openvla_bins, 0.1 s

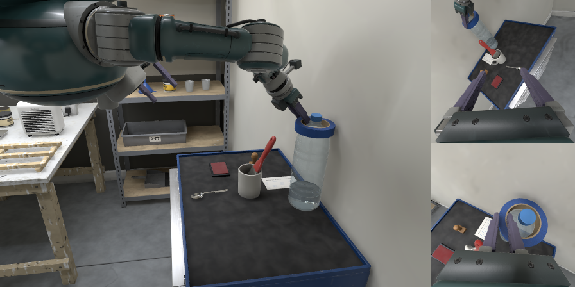R 266 -78 907, 60 49 63, 52 36 -78, 17. L -164 -166 940, 68 73 4, -62 61 -49, 80. Camera 600, 1 -91 -42

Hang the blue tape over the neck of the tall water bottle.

128 127 128 128 128 128 87 128 128 128 128 128 128 255
